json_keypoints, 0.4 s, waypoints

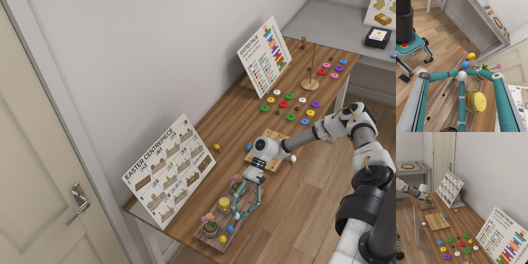R 463 -202 74, 2 79 -61, 97 14 21, 24, tips 0 -18 199, 16 9 200, -16 9 199. Base. Camera 21 509 1388, 45 -55 -70, -83 -55 -10
{"arm": {"points": [461.0, -296.2, 147.7, 441.7, -204.6, 69.5, 484.1, -198.4, 78.6], "thumb": [0.0, -17.6, 199.4], "index": [16.2, 9.1, 199.6], "middle": [-16.3, 9.0, 199.2]}, "base": [0.0, 0.0, 0.000]}

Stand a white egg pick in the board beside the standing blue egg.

{"arm": {"points": [461.7, -295.2, 137.6, 449.9, -202.6, 61.0, 477.4, -198.6, 66.9], "thumb": [0.0, -12.2, 198.0], "index": [9.2, 4.1, 197.6], "middle": [-9.3, 5.0, 197.2]}}
